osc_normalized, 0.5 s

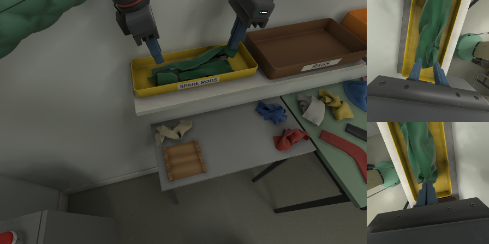R 806 -4 462, 4 15 -99, 100 2 4, 2. L 793 203 476, 4 -21 -98, -100 -3 -4, 30. Base. Camera 417 211 748, 52 -9 -85, -21 -98 -3

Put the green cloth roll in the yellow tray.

[0.000, 0.000, 0.000, 0.000, 0.000, 0.000, 0.95, 0.003, -0.024, -0.053, 0.017, -0.004, 0.000, 0.51, 0.000, 0.000, 0.000]
